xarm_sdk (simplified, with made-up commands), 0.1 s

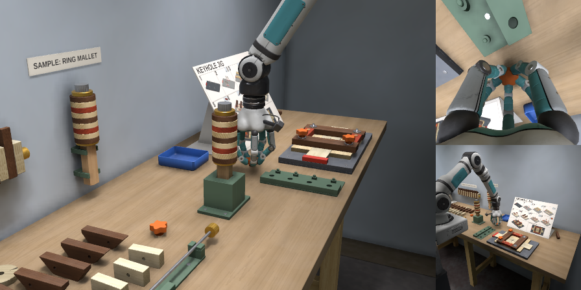R 606 30 876, 0 0 -100, 99 14 0, 21, tips 0 -18 145, 18 -6 145, 11 15 145, -11 15 146, -17 -5 146. Base. Camera 181 1109 1309, 42 -85 -32, -90 -44 -1
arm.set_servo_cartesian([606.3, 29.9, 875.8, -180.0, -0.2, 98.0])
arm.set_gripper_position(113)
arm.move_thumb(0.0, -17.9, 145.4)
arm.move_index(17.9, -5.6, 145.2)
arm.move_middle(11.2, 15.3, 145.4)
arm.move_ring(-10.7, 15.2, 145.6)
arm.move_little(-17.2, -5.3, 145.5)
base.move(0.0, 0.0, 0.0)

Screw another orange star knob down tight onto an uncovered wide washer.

arm.set_servo_cartesian([595.1, -16.1, 895.9, -179.8, -0.2, 111.4])
arm.set_gripper_position(34)
arm.move_thumb(0.0, 0.5, 133.8)
arm.move_index(-7.0, 2.3, 128.5)
arm.move_middle(-4.9, -6.8, 127.5)
arm.move_ring(5.2, -6.9, 127.3)
arm.move_little(8.9, 2.7, 126.8)
base.move(-0.1, 0.2, 0.0)
